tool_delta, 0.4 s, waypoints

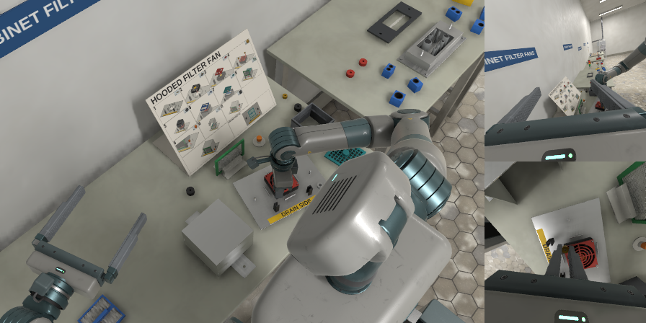R 101 1221 651, 0 100 0, -8 0 100, 17. L -266 794 389, 38 7 92, 92 9 -39, 128. Camera 1273, -1 85 53, 100 1 0

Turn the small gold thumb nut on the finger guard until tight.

R500500500500500485515 L500500500500500500500
